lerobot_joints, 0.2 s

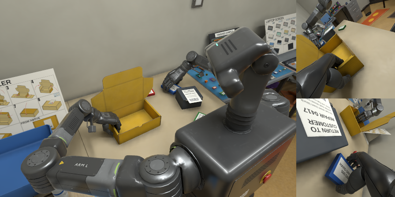R joints 74 39 -67 43 113 -74 -112, 627 -314 806, 34 5 -94, -15 99 0, 75, tips 16 3 125, 21 93 125, 4 94 125, -13 90 122, -28 89 109. L joints 77 47 -85 85 119 -63 -72, 479 159 807, -1 -8 -100, 14 99 -8, 4, tips 16 -38 123, 23 -57 125, 4 -56 125, -12 -54 121, -27 -54 110. Torso joints 241. Base. Camera -134 380 1566, 63 -43 -65, -54 -84 2
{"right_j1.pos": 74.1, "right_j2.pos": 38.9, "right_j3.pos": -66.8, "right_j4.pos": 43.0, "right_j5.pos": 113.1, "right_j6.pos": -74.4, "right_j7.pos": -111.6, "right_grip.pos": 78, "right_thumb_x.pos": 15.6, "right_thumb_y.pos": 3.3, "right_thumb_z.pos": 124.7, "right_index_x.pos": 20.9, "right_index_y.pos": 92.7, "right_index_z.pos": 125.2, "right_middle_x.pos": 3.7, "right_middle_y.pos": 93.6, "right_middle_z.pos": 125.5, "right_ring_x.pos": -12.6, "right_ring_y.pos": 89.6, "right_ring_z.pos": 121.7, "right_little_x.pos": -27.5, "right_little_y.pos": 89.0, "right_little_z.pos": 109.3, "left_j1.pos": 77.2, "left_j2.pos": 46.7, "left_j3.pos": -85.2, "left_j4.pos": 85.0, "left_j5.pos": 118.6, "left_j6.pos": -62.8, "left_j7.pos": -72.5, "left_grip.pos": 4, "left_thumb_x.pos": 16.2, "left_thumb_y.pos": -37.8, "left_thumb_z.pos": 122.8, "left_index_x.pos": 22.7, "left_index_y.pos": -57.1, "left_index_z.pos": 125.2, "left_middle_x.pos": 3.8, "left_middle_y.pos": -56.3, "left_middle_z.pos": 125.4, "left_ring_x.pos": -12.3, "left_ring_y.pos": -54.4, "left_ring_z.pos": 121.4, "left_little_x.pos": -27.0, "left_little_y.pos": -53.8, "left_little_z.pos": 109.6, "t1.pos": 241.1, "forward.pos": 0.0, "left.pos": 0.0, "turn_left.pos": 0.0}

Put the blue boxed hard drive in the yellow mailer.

{"right_j1.pos": 76.7, "right_j2.pos": 41.7, "right_j3.pos": -66.1, "right_j4.pos": 48.8, "right_j5.pos": 112.1, "right_j6.pos": -76.0, "right_j7.pos": -105.9, "right_grip.pos": 62, "right_thumb_x.pos": 16.0, "right_thumb_y.pos": 16.2, "right_thumb_z.pos": 124.8, "right_index_x.pos": 20.7, "right_index_y.pos": 84.9, "right_index_z.pos": 125.8, "right_middle_x.pos": 3.6, "right_middle_y.pos": 90.2, "right_middle_z.pos": 125.5, "right_ring_x.pos": -12.4, "right_ring_y.pos": 88.7, "right_ring_z.pos": 121.8, "right_little_x.pos": -28.0, "right_little_y.pos": 90.9, "right_little_z.pos": 108.6, "left_j1.pos": 77.2, "left_j2.pos": 46.7, "left_j3.pos": -85.2, "left_j4.pos": 84.9, "left_j5.pos": 118.6, "left_j6.pos": -62.8, "left_j7.pos": -72.6, "left_grip.pos": 0, "left_thumb_x.pos": 15.4, "left_thumb_y.pos": -56.3, "left_thumb_z.pos": 114.9, "left_index_x.pos": 20.2, "left_index_y.pos": -41.0, "left_index_z.pos": 118.5, "left_middle_x.pos": 3.3, "left_middle_y.pos": -53.5, "left_middle_z.pos": 124.1, "left_ring_x.pos": -12.0, "left_ring_y.pos": -52.1, "left_ring_z.pos": 120.5, "left_little_x.pos": -27.0, "left_little_y.pos": -53.4, "left_little_z.pos": 109.5, "t1.pos": 241.2, "forward.pos": 0.1, "left.pos": -0.2, "turn_left.pos": 0.0}
